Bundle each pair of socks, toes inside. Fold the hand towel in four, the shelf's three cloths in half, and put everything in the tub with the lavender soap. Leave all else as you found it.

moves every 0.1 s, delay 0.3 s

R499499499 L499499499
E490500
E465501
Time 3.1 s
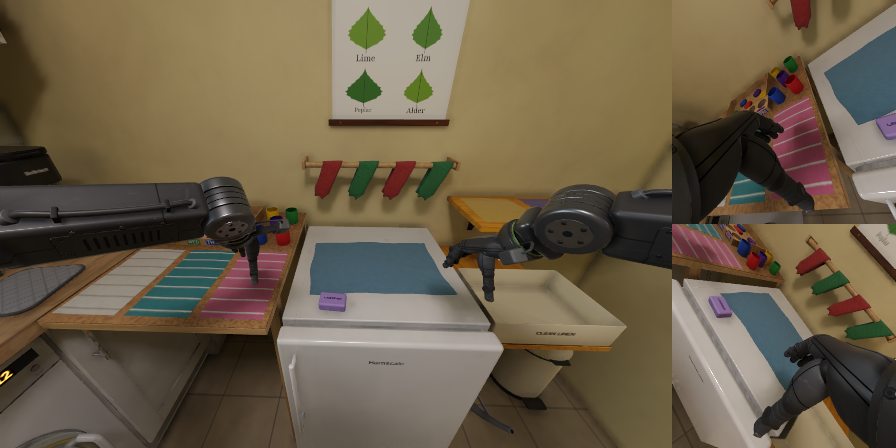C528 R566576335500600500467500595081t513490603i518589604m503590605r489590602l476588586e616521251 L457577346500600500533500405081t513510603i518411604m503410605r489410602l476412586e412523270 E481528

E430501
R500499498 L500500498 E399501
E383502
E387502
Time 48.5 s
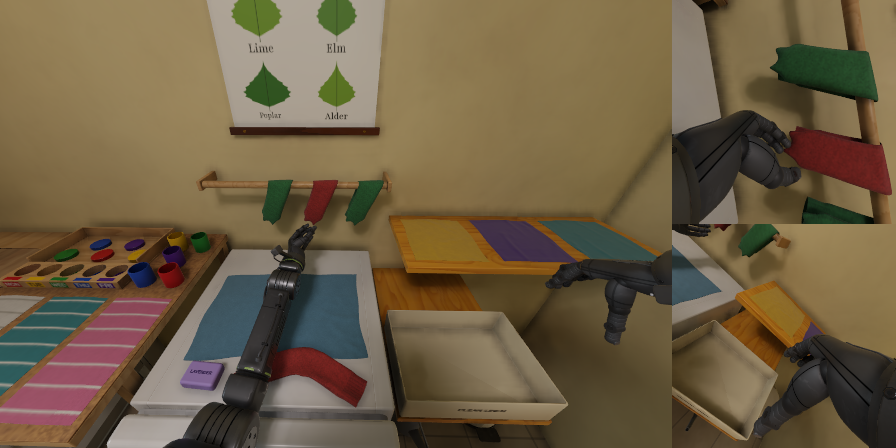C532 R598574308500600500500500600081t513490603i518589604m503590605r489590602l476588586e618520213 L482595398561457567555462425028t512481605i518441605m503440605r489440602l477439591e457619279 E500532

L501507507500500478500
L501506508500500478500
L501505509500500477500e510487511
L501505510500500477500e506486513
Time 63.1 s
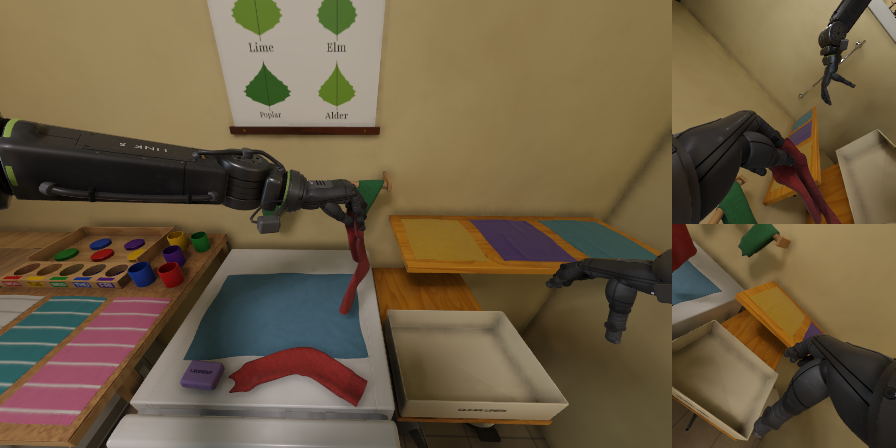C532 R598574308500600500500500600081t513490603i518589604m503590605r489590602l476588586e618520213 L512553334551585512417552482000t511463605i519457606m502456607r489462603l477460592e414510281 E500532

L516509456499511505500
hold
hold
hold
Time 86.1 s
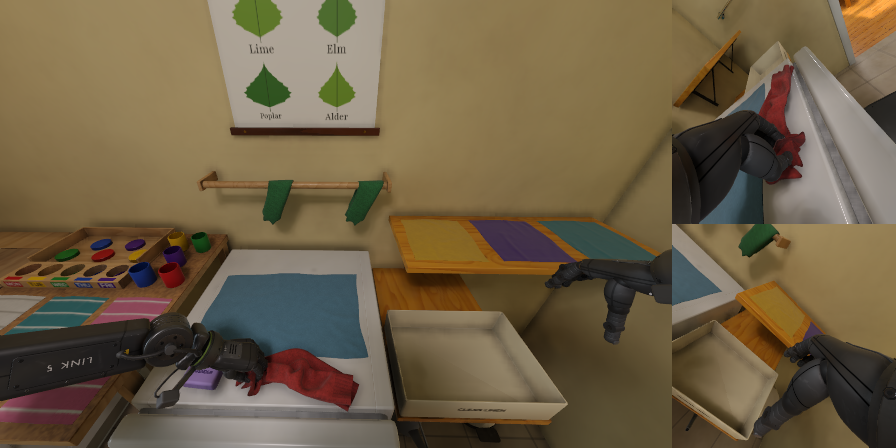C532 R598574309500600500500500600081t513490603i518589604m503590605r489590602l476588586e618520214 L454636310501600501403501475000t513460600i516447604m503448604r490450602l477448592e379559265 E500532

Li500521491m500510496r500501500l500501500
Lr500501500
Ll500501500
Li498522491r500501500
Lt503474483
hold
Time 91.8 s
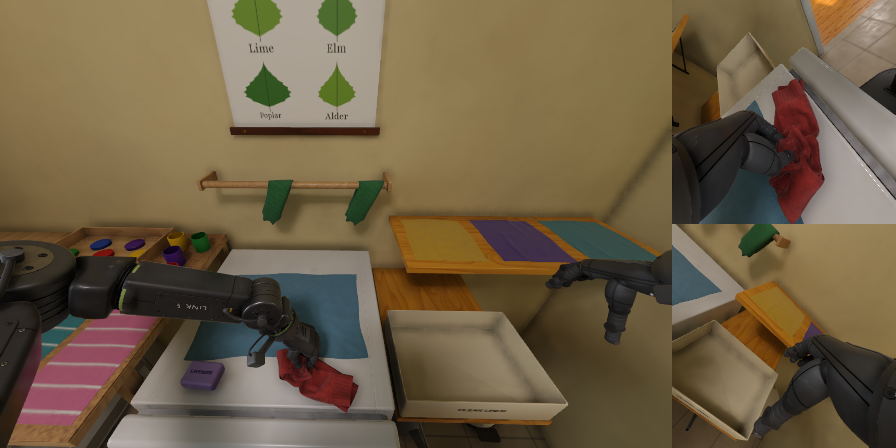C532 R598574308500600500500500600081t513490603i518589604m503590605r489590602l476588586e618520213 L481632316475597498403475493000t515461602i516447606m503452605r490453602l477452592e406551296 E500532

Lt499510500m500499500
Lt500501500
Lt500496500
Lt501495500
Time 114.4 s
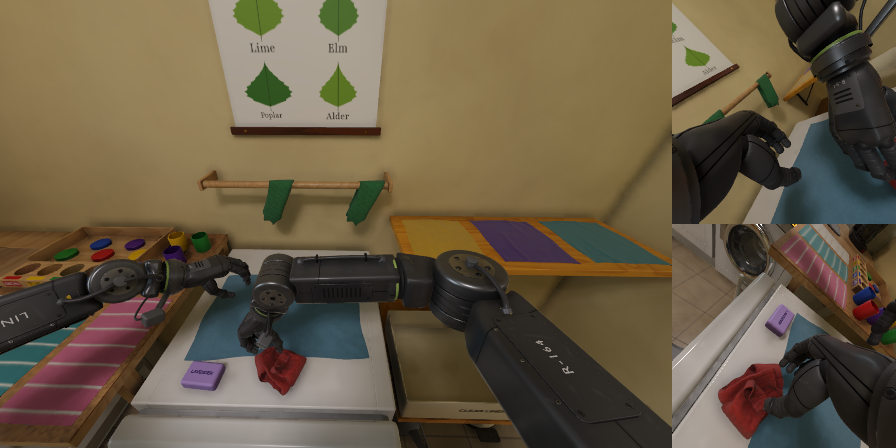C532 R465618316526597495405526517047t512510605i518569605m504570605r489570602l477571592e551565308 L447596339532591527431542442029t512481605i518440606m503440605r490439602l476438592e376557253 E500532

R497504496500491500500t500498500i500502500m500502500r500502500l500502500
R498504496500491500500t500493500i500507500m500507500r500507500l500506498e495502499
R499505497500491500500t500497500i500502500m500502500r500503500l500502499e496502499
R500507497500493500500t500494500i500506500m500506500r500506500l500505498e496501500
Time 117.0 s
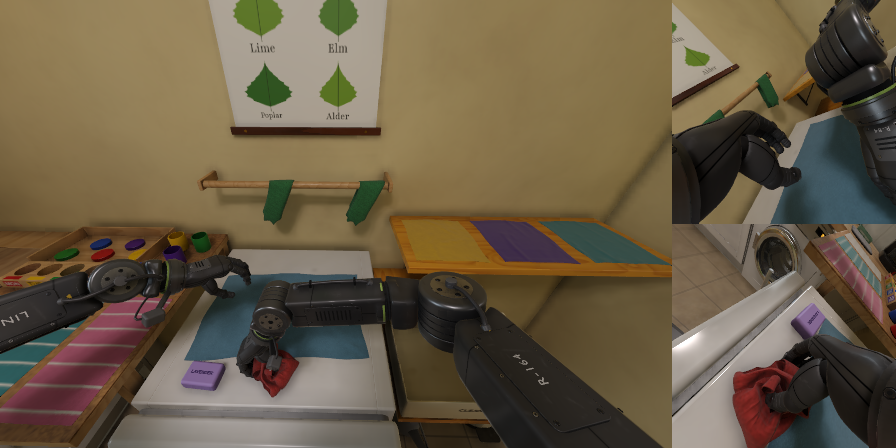C532 R463634314526597500403526497039t514520605i518569606m504573605r489575602l477575592e547575307 L447597339532591527431542442029t512481605i518440606m503440605r490439602l476438592e376556253 E500532

Rt499489501i500506500m500504500r500504500l500506499
Rt499485501i500510500m500508500r500509500
Rt499485501r500509499l500508499
Rt500488500r500505499
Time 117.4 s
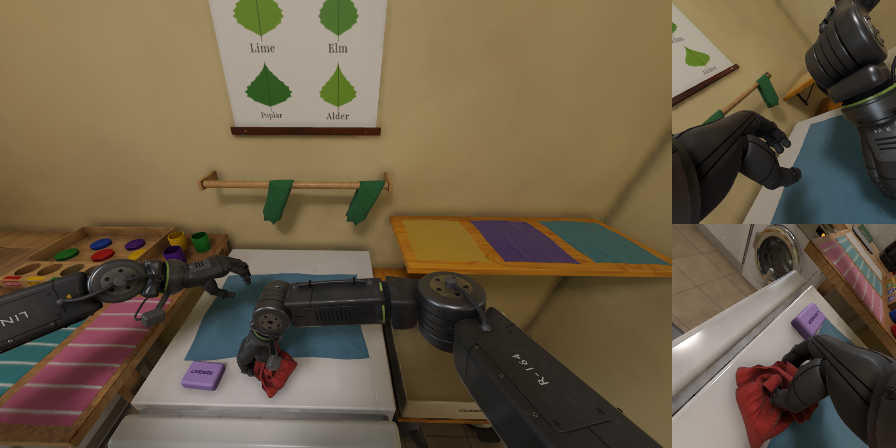C532 R463634314526597500403526497027t513522603i518561605m504563605r489562603l477564592e547575307 L447596339532591527431542442029t512481605i518440606m503440605r490439602l476438592e376556253 E500532

Rt500492500l500503500
hold
Rt500502500i500498500m500498500r500497500l500498500
Rt500511500i500495500r500493500l500493500
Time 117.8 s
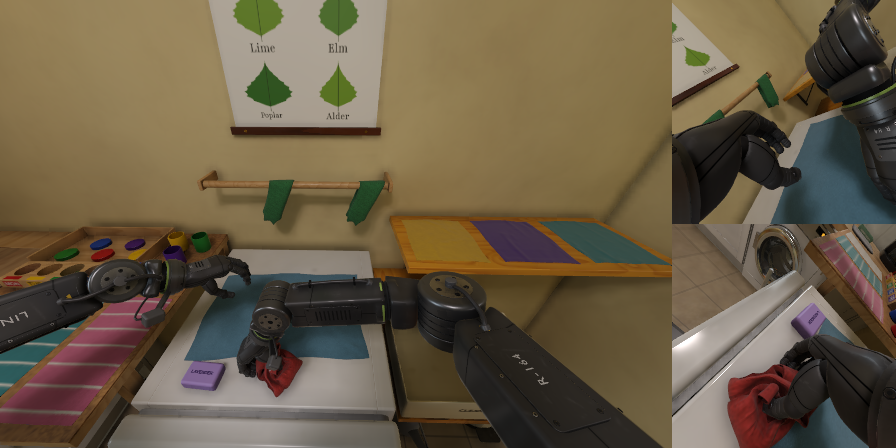C532 R463634314526597500403526497052t512506604i518571605m504571605r489572602l477573592e547575307 L447596339532591527431542441029t512481605i518440606m503440605r490439602l476438592e376556253 E500532

Rt501520499i500490500m500496500
Rt502525496i500488499m500494499r500495500
Rt502522495i500488498m500492499r500495500l500496500
Rt501512497m500492499r500492500l500493500
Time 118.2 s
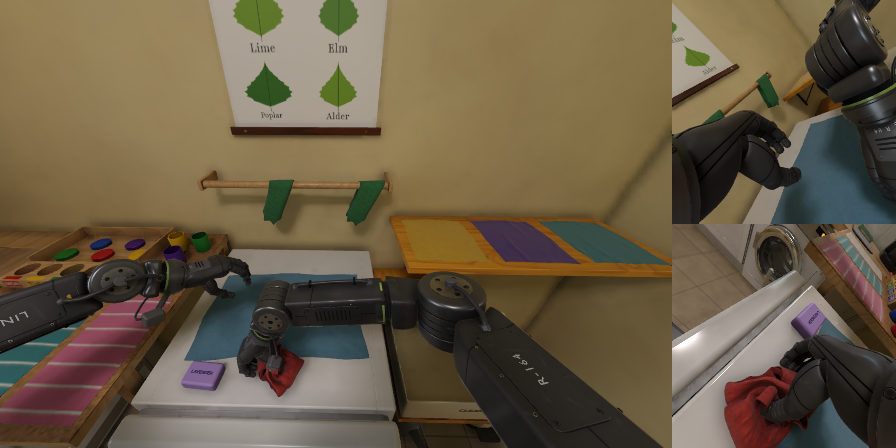C532 R463634314526597500403526497050t513507604i518569605m504569605r489569602l477570592e547575307 L447596339532591527431542442029t512481605i518440606m503440605r490439602l476438592e376556253 E500532

Rt500504499i500495500m500495500r500492500l500493500
Rt499499501i500499501m500498501r501496500l500497500
Rt499493502i500503501m500502501r501502500l500503500
Rt499489502i500506501m500504501r500505500l500506500
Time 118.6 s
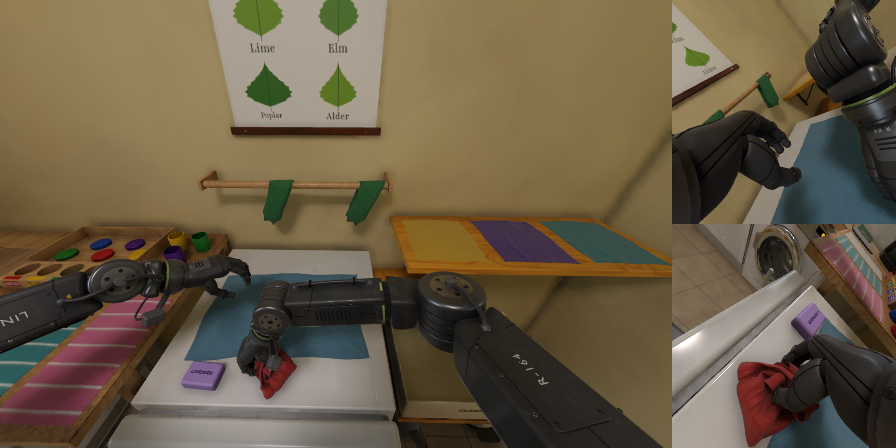C532 R463634314526597500403526497019t514528602i518557604m504562604r489562602l477563592e547575307 L447596339532591527431542442029t512481605i518440606m503440605r490439602l476438592e376556253 E500532

Rt499489501i500506500r500505500
Rt499491501i500504500
Rt499494500
hold
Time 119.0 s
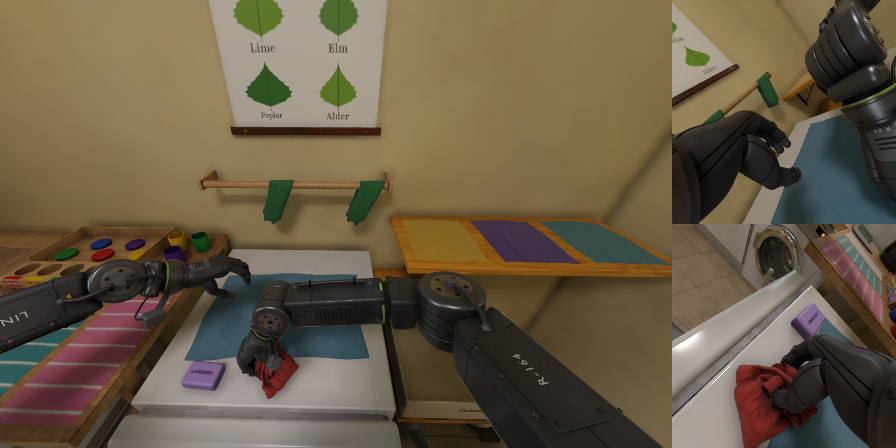C532 R463634314526597500403526497027t513521604i518560605m504562605r490561602l477563592e547575307 L447597339532591527431542441029t512481605i518440606m503440605r490439602l476438592e376556253 E500532

Rt500502500i500498500m500497500r500497500l500498500
Rt501507500m500499500r500494500l500495500
Rt501516498i499494499m500497499
Rt502523494i499490498m500495498r500496500l500496500
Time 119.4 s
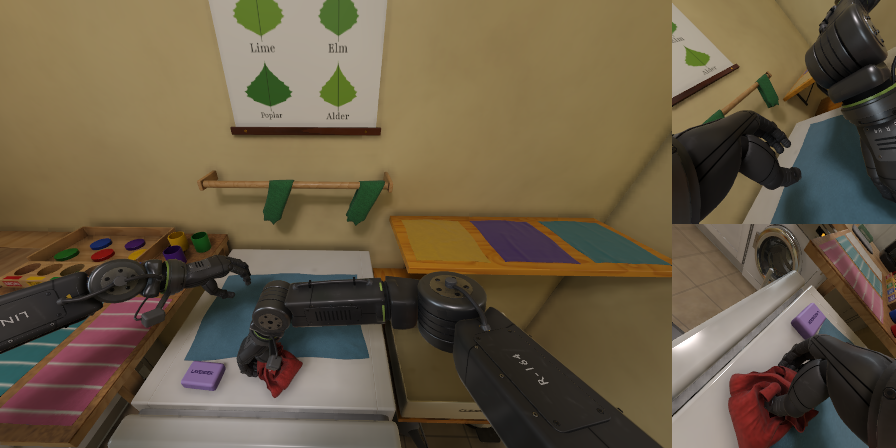C532 R463634314526597500403526497039t512512604i518564605m504564605r490564602l477566592e547575307 L447596339532591527431542442029t512481605i518440606m503440605r490439602l476438592e376556253 E500532

Rt502522494i500489498m500493499r500497500l500497500
Rt501516495i500491498m500494499r500496500l500496500
Rt501512496i500492498m500494499r500495500l501496500
Rt501513496i500491498m500495499r500495500l501496500
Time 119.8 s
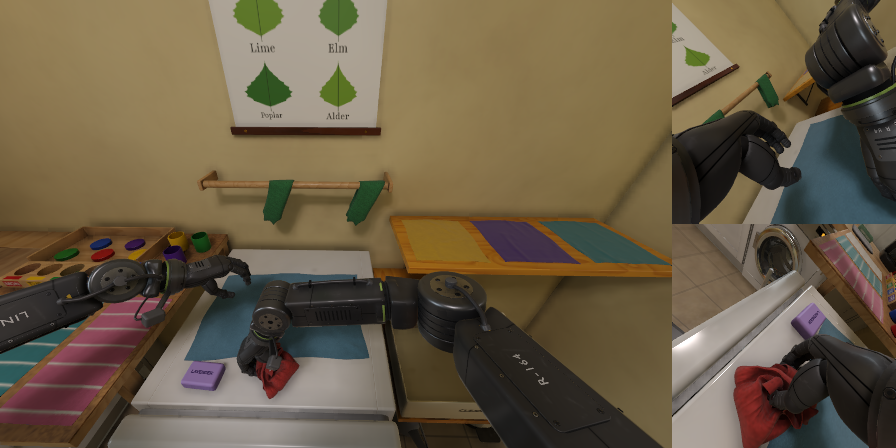C532 R463634314526597500403526497022t513525603i517558604m504561604r490559602l476561592e547575307 L447596339532591527431542442029t512481605i518440606m503440605r490439602l476438592e376556253 E500532

Ri500491498m500495499l500497500
Rt501514495i500490498m500495499r500496500l500497500
Rt501515495m500495499
Rt501515494i499490497m500495499r500497499l500498500
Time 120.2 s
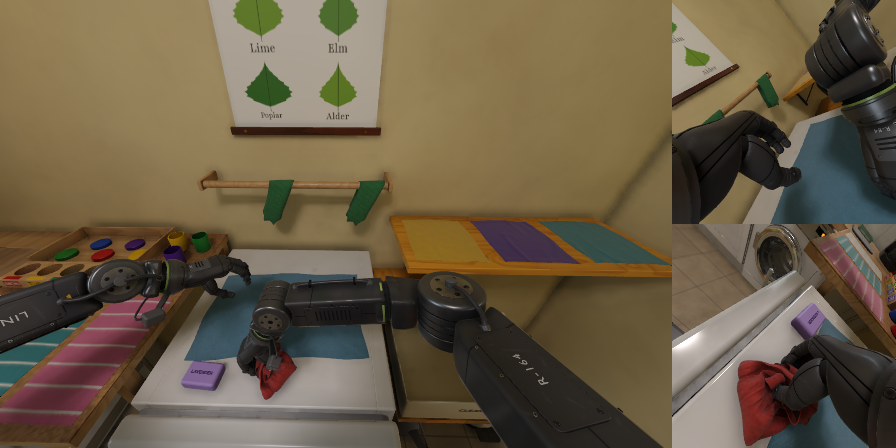C532 R463634314526597500403526497013t514530602i518555604m504556604r489555602l477556592e547575307 L447596339532591527431542442029t512481605i518440606m503440605r490439602l476438592e376556253 E500532

Rt501516494i499489497m500495499r500497499l500498500
Rm500494499r500497499l500498500
hold
Rt501517493i500489497r500497500l500499500
Rt501518493m500494498l500499500
Ri500488497l500499500
Rr501497499
Rt501519493i499488496m501494498l500499500
Rr500497499l500499500
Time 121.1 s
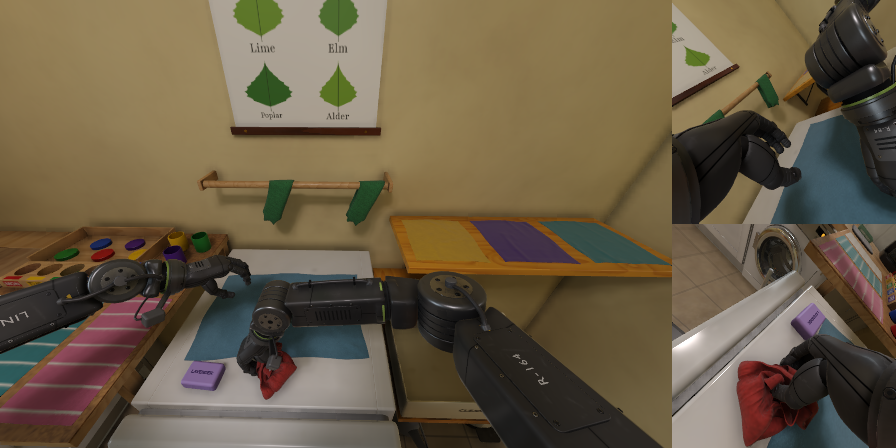C532 R463634314526597500403526497012t514529603i518553605m503553605r489551603l477551592e547574307 L447597339532591527431542442029t512481605i518440606m503440605r490439602l476438592e376556253 E500532

Ri499488496m501494498
Rt501520492r500497500l500499500
hold
R501497499501499501500m500493498
R502490499501499503500
R503484499501499504500i499487496
R504480499500500505500r500497499l500499500
R505480498500500505500
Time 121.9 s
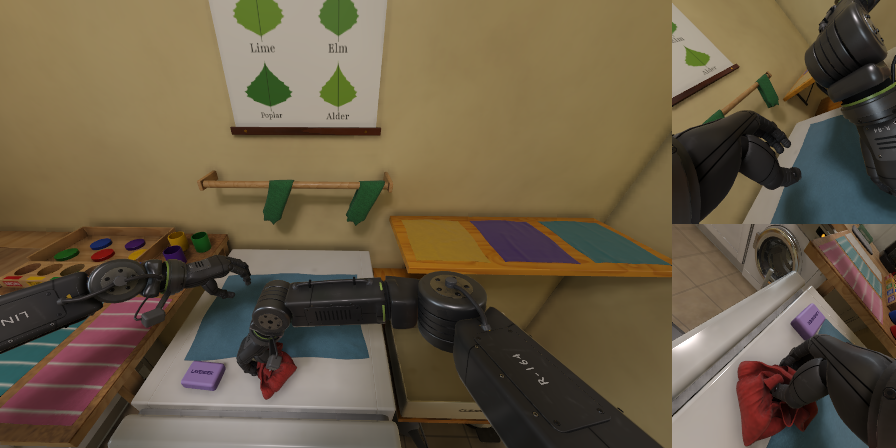C532 R463634314526597501403526497011t514529604i518553605m504552605r489549603l476549592e547574307 L447597339532591527431542442029t512481605i518440606m503440605r490439602l476438592e376556253 E500532

R506480499500502506500t501521492
R508481499500503507500
R511482499500504507500m500493497r501497499e522495501
R514483499500504507500i500486495l500499500e522493501
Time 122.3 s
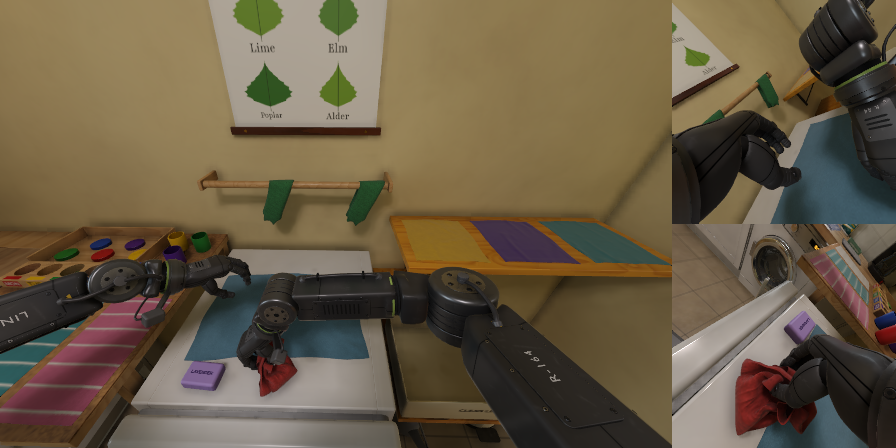C532 R464627314520598501402520496011t514529604i517553605m503552605r489549603l476548592e551573307 L447596339532591527431542442029t512481605i518440606m503440605r490439602l476438592e376556253 E500532

R517483499500504507500
R515487499
R510492499499502503500
hold
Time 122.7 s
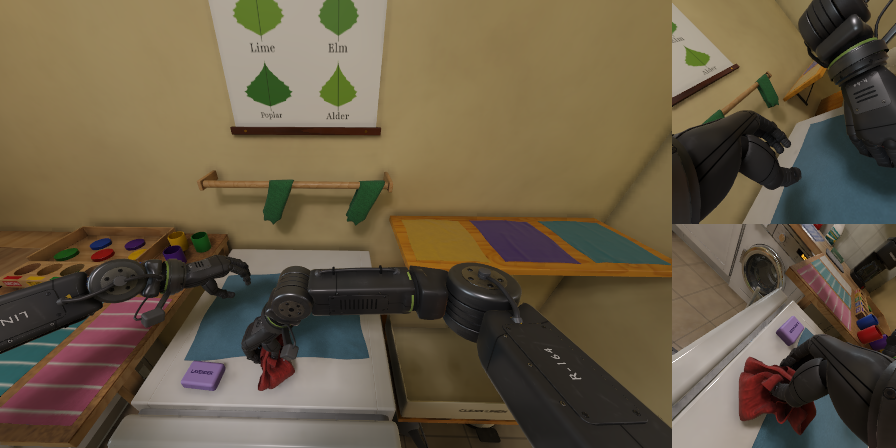C532 R467621314511599501401511501010t514529604i517553606m503552605r489548603l476547592e560570308 L447596339532591527431542442029t512481605i518440606m503440605r490439602l476438592e376556253 E500532

hold
R501499499
hold
hold
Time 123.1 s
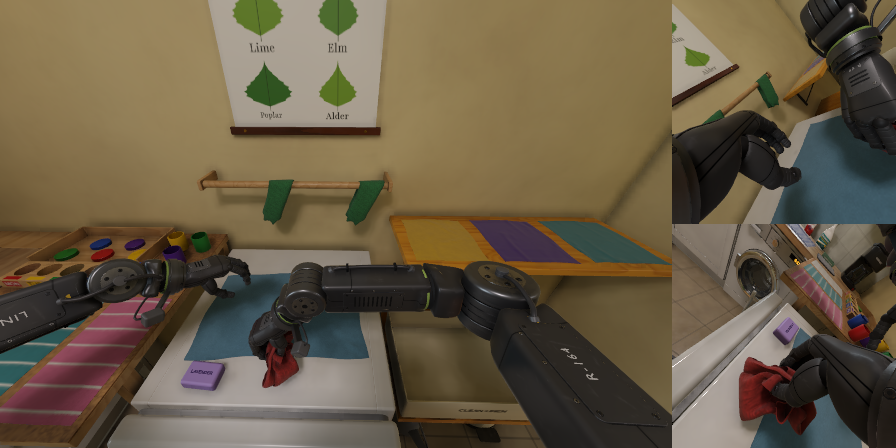C532 R469619314509600500400509503010t514529604i517553606m503552605r489548603l476547592e563570307 L447596339532591527431542442029t512481605i518440606m503440605r490439602l476438592e376556253 E500532

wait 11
R521497502501504503500
R542494504501509505500
R559492507502513506500
R564492507501514506500
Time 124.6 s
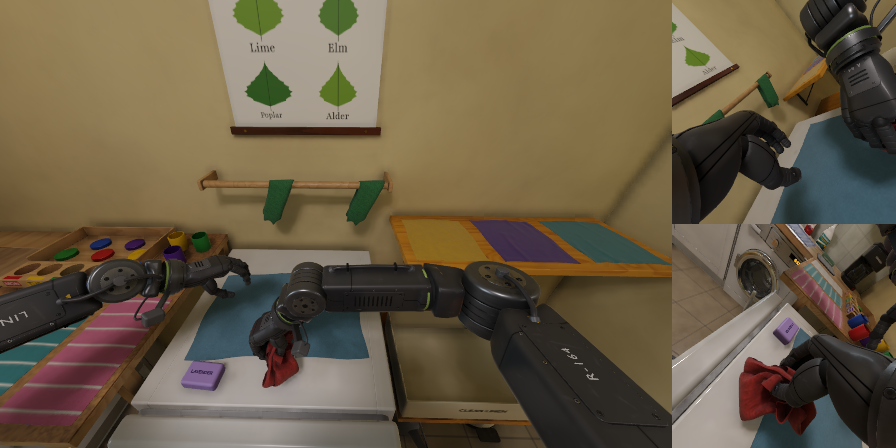C532 R470619314509600500400509503010t514529604i517553606m503552605r489548603l476547592e563570307 L447596339532591527431542442029t512481605i518440606m503440605r490439602l476438592e376556253 E500532

R564494507501514506500
R563495508501514506500t502521491e563497469
R563496509501515505500
R563496509501515505500
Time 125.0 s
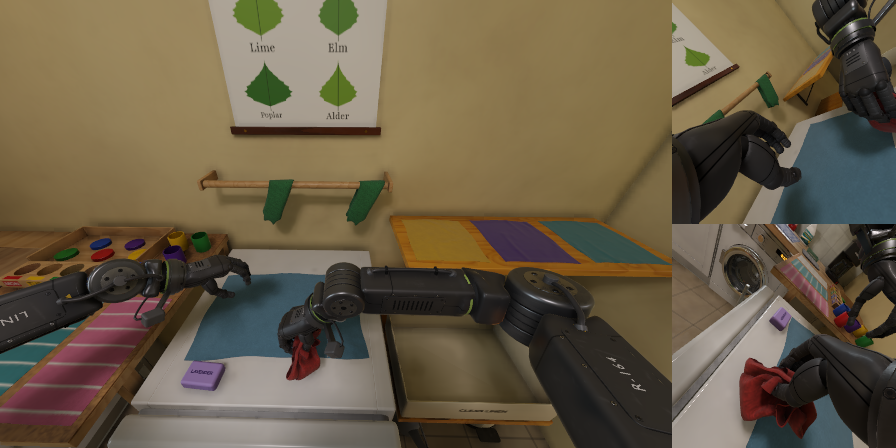C532 R487617316502600501401502517010t513529604i517553606m503552605r489548603l476547592e586570301 L447596339532591527431542442029t512481605i518440606m503440605r490439602l476438592e375556253 E500532

R563497509501515506500
R563498509501515505500
R563500510502517504500
R562500510502519503500
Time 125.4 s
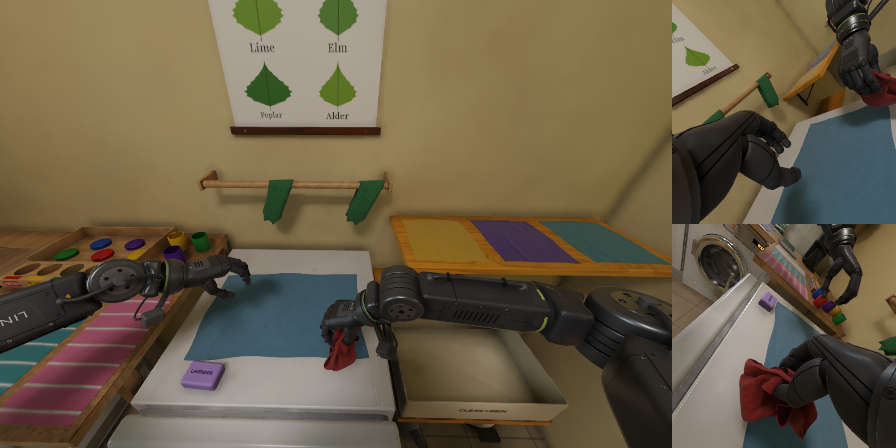C532 R506615319496600502405495531010t513529604i518553605m503552605r489548603l476547592e602569292 L447596339532591527431542442029t512481605i518440606m503440605r490439602l476438592e376556253 E500532

R562501511503521503500
R561502512503521503500
R561503512502521503500
R561504513502521502500r500497499
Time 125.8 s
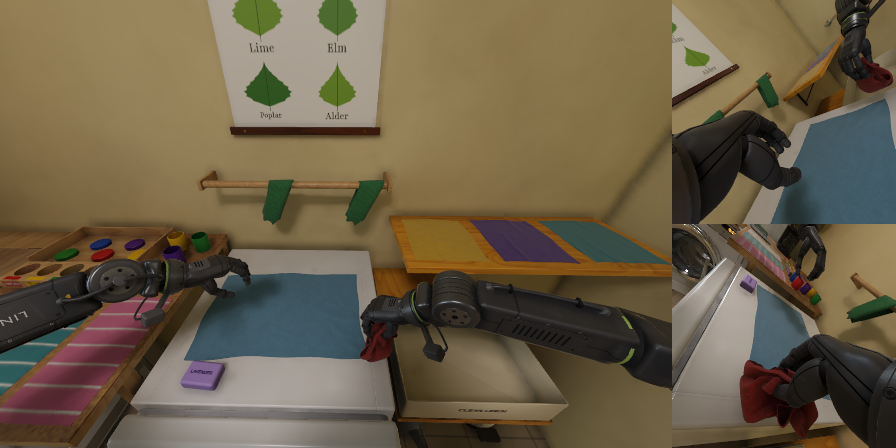C532 R526615323491599506413489549010t513529604i518552605m503552605r489548603l476547592e617569276 L447596339532591527431542442029t512481605i518440606m503440605r490439602l476438592e375556253 E500532

R561504513502522502500
R561505513503522502500
R561505512503522502500
R561506512503521502500
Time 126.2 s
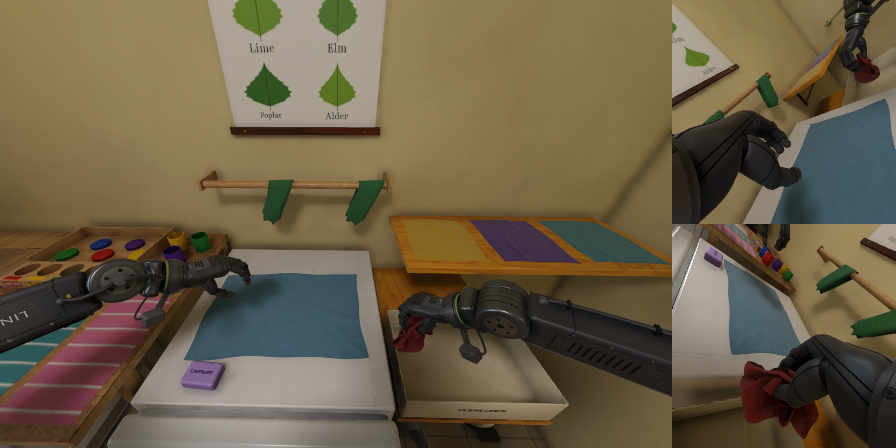C532 R549616328489599511430485570010t512529604i518552605m503552605r489548603l476547592e627566257 L447596339532591527431542442029t512481605i518440606m503440605r490439602l476438592e375556254 E500532

R560506512503521502500
R559508511503521502500
R558511511503521501500
R558515510503521501500
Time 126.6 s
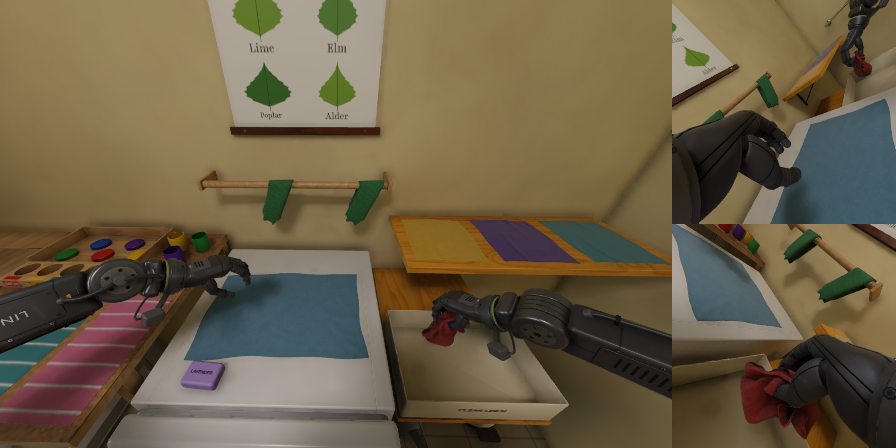C532 R567618332490598516448481583010t512529604i518552605m503552605r489548603l476547592e629564249 L447596339532591527431542442029t512481605i518440606m503440605r490439602l476438592e375556254 E500532

R558518510503521500500
R557521509502522500500
R556524509502522500500
R553524508502521500500
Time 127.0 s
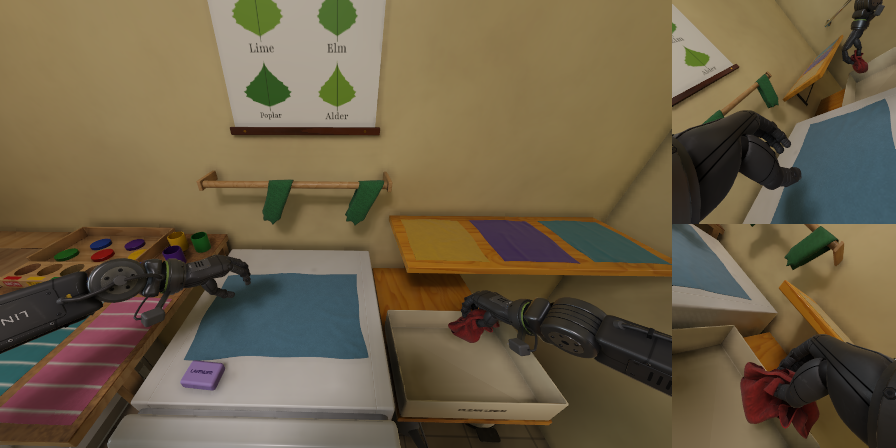C532 R587622337492597521469477592009t511529604i518551605m503552605r489548603l476547592e631562242 L447596339532591527431542442029t512481605i518440606m503440605r490439602l476438592e375556254 E500532

R538517506502514500500
hold
R506502500501503499500
hold
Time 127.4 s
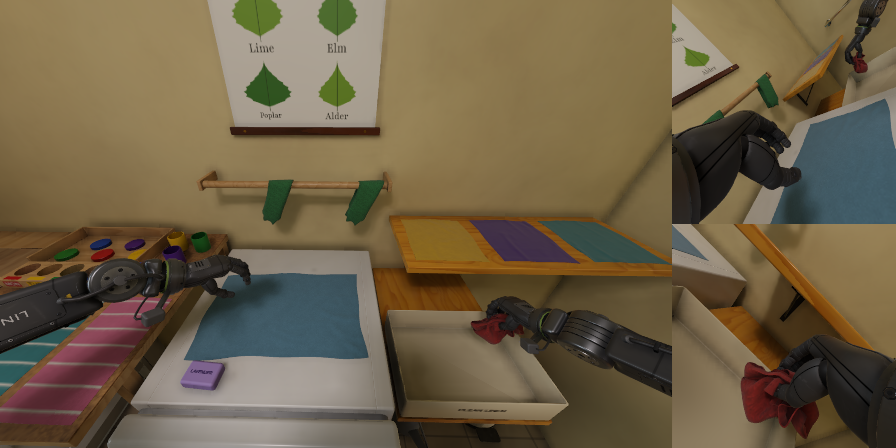C532 R606629340497597525493475597009t511529604i518551605m503552605r489548603l476547592e631563241 L447596339532591527431542442029t512481605i518440606m503440605r490439602l476438592e375556254 E500532

hold
hold
hold
hold
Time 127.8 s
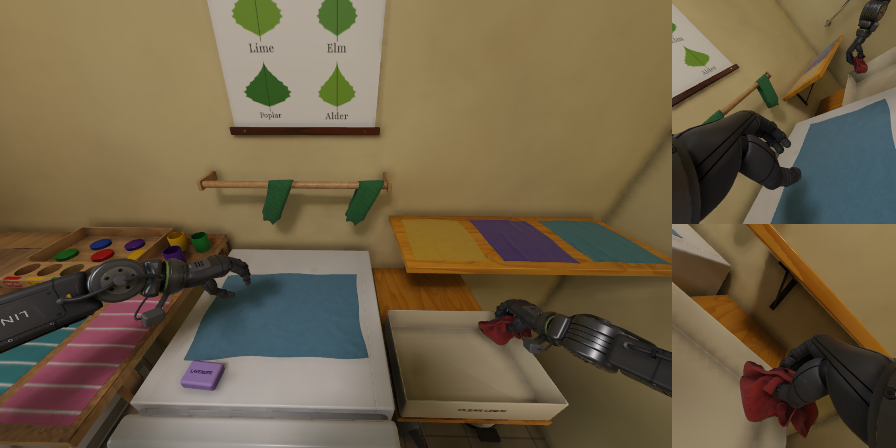C532 R611632341500597526499474597009t511529604i518551605m503552605r489548603l476547592e631564242 L447596339532591527431542442029t512481605i518440606m503440605r490439602l476438592e375556254 E500532

hold
R499499499
hold
hold
R499499500
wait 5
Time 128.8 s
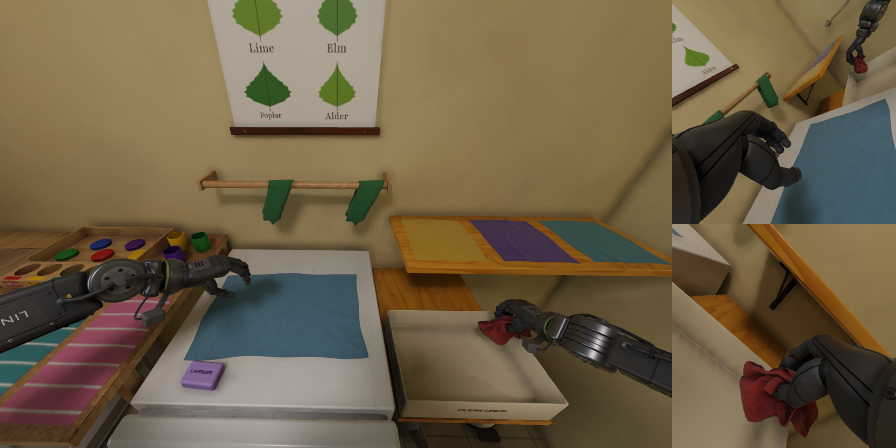C532 R611632341500597526500474597009t511529604i518551605m503552605r489548603l476547592e630564242 L447596339532591527431542441029t512481605i518440606m503440605r490439602l476438592e375556254 E500532

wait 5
R499500500
R498505505500498500500
R497510512500496500500
R496515515500494500500
R496516515500494500500e495509522
R496516512500494500500
R497515510500494500500
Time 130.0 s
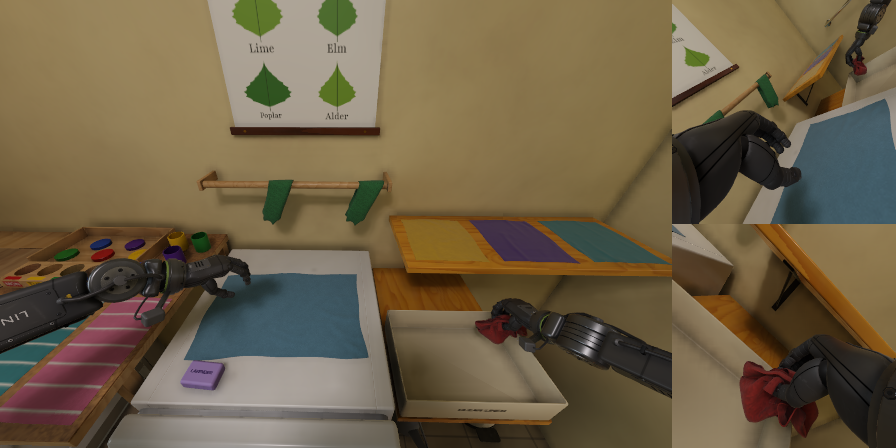C532 R610634344499597526497474597009t511529604i518551605m503552605r489548603l476547592e630565244 L447596339532591527431542442029t512481605i518440606m503440605r490439602l476438592e375556254 E500532

R498516507500494500500
R498516505500494500500
R499516502501495500500
R500516499502496500500
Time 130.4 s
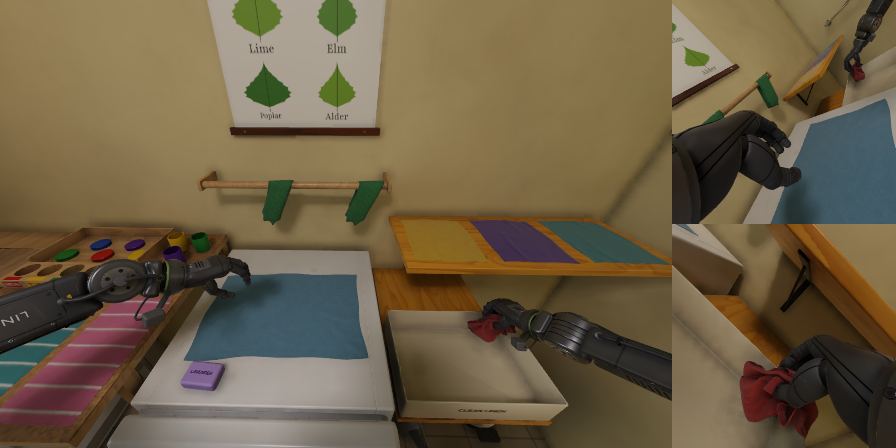C532 R609640348497597525490474596009t511529604i518551605m503552605r489548603l476547592e629568250 L447597339532591527431542441029t512481605i518440606m503440605r490439602l476438592e375556254 E500532

R500517495504497500500
R500518491505498501500
R500517488506499501500
R502516486507500501500
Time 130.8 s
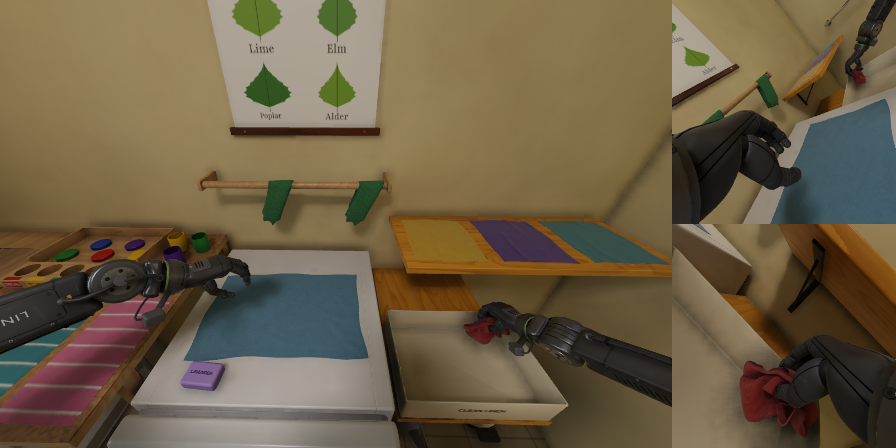C532 R609646349495596526484473595009t512529604i518551605m503552605r489548603l476547592e627570253 L447597339532591527431542441029t512481605i518440606m503440605r490439602l476438592e375556253 E500532

R503515485507501501500
R503515484506501501500
R503513483506501501500
R504512482506501501500
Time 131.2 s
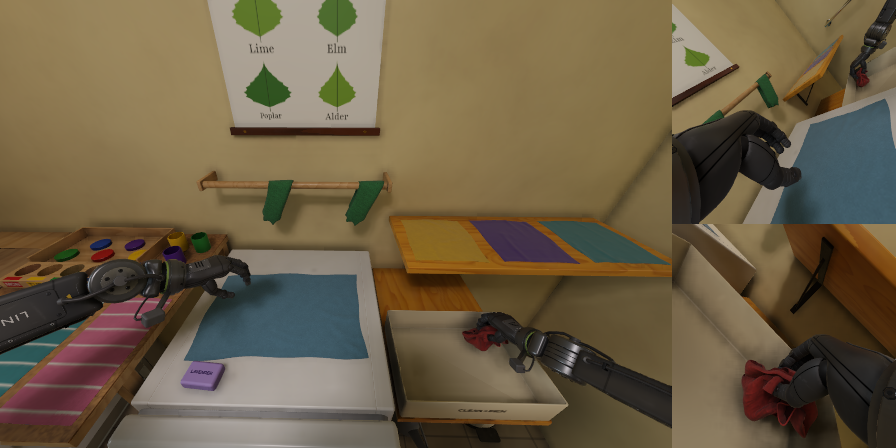C532 R609652345494594534483466592009t512530604i518551605m503552605r489548603l476547592e627580247 L447597339532591527431542441029t512481605i518440606m503440605r490439602l476438592e375556254 E500532

R503508486
hold
hold
hold
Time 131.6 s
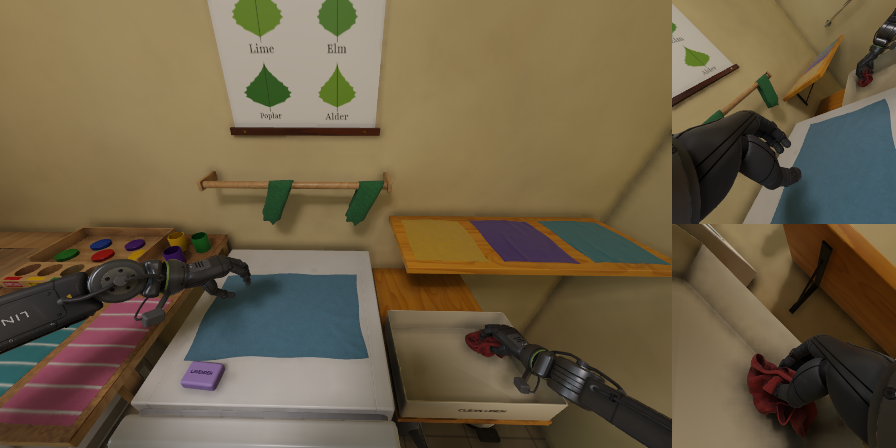C532 R609656341493592539484460590009t512530604i518551605m503552605r489548603l476547592e626586240 L447597339532591527431542442029t512481605i518440606m503440605r490439602l476438592e375556254 E500532

hold
hold
hold
R501500496
R502500493
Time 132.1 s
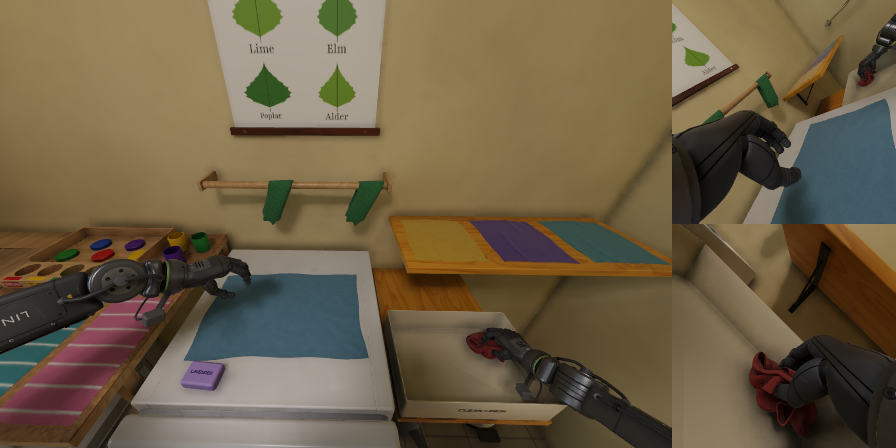C532 R610657340493591540484459590009t512530604i518551605m503552605r489548603l476547592e625589238 L447597339532591527431542441029t512481605i518440606m503440605r490439602l476438592e375556254 E500532

R502500491500499500500
R502499491
R502500490
R502500490
hold
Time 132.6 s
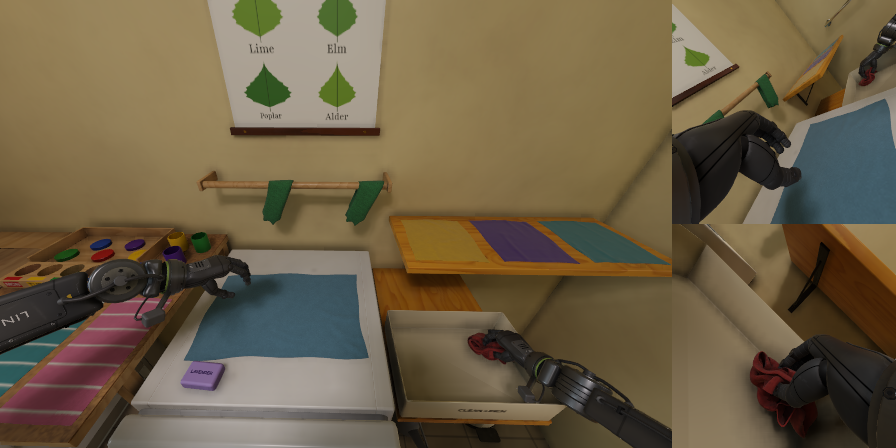C532 R610657338493591540484460590009t512530604i518551605m503552605r489548603l476547592e625588236 L447597339532591527431542441029t512481605i518440606m503440605r490439602l476438592e375556254 E500532

R501500496
hold
hold
hold
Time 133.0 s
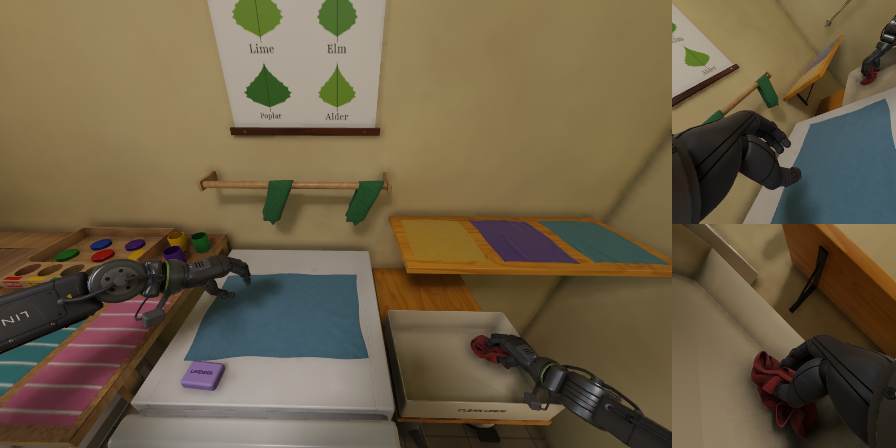C532 R611657335492591540484459590009t512530604i518551605m503552605r489548603l476547592e625588234 L447597339532591527431542441029t512481605i518440606m503440605r490439602l476438592e375556254 E500532

R500499498
R500499497
R500498497t502515494i500491497m501495498r501499499l500501500
R500498496500500499500t501504498i500498499m501499499r501503499l500505500
R500498496t501495501i500503500m500503500r500507499l500508500
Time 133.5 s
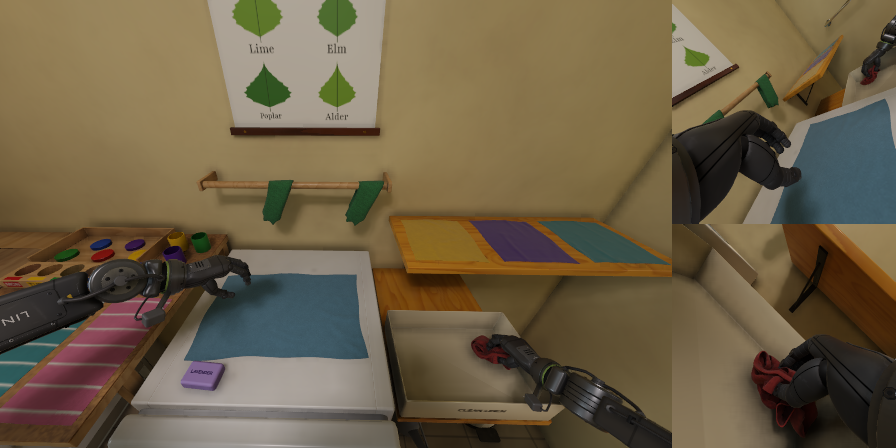C532 R611657335492591540484460590009t512530604i518551605m503552605r489548603l476547592e625588234 L447597339532591527431542441029t512481605i518440606m503440605r490439602l476438592e375556254 E500532

R500498495m500502500r500505499
R500497495t500492500i500506500m500506500r500508499l501508500
R500497495t500496500i500503500m500503500r500503500l501504500
R501497494t500494500i500505500m500505500r500504500l500506500
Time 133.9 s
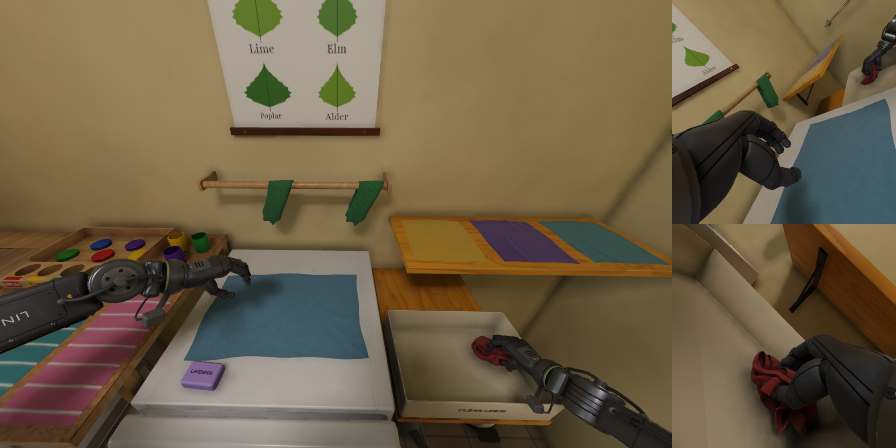C532 R611657334493592540483460590015t513526604i518553605m503554605r489553602l476553592e625588233 L447597339532591527431542441029t512481605i518440606m503440605r490439602l476438592e375556254 E500532

R501497494t500496500i500502500m500502500l500503500
R501496493t500498500i500502500m500502500r500502500l500503500
R500495493l500502500
R500493492499501500500t500501500
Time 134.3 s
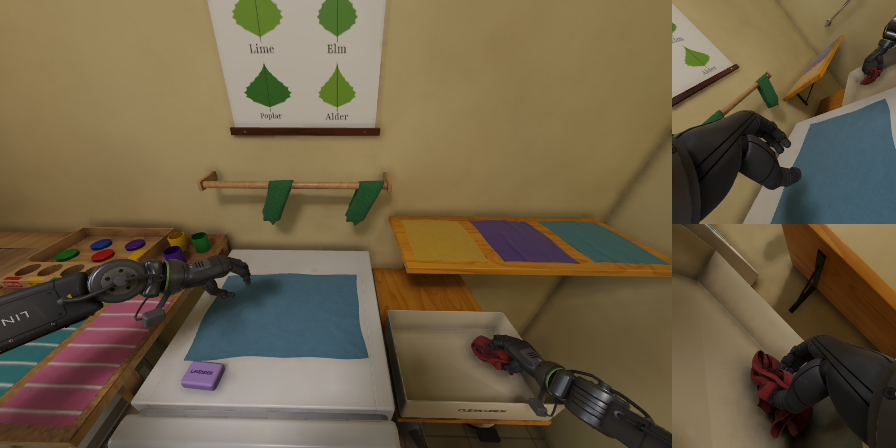C532 R611656332493592540483460590027t513519605i518558605m503559605r489559602l477560592e626587231 L447597339532591527431542441029t512481605i518440606m503440605r490439602l476438592e375556254 E500532

R501491492498501500500i500501500r500501500
R501488492497500499500
R501485492496500499500t500499500i500501500m500501500r500501500l500501500
R501481491495500499500t500499500
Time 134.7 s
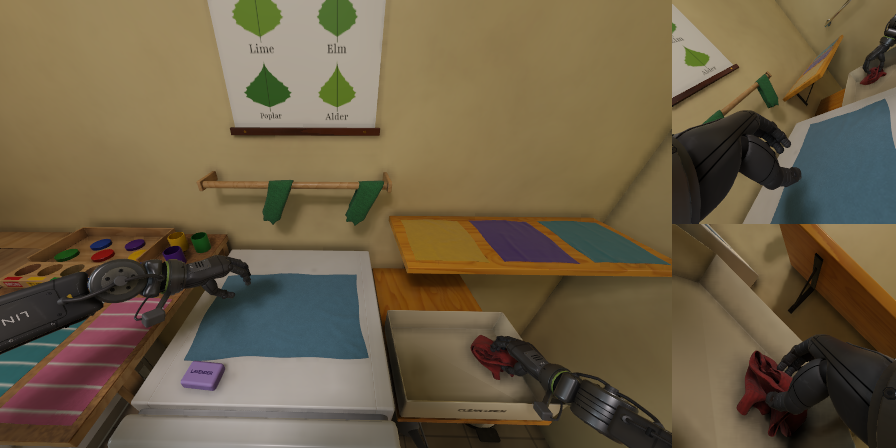C532 R612654330493592539484460590029t513518605i518560605m503560605r489560602l477562592e626586229 L447597339532591527431542441029t512481605i518440606m503440605r490439602l476438592e375556254 E500532

R501479491494500499500t500498500i500502500m500502500r500502500l500502500
R501477492493500498500
R499478496493501498500e507465509
R497479498492500499500t500499500m500501500r500501500l500501500e504477504
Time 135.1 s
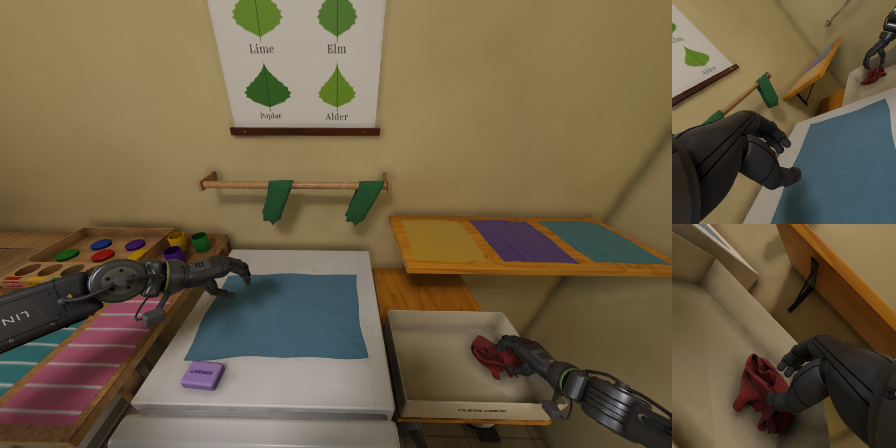C532 R612649328494594535484465592031t513518605i518561605m503561605r489561602l477563592e628579229 L447597339532591527431542441029t512481605i518440606m503440605r490439602l476438592e375556254 E500532

R495474497491500499500t500498500i500501500m500502500r500502500l500502500e501491495
R495467495489499499500r500501500e500498486
R495470494491499499500t500499500e499502488
hold
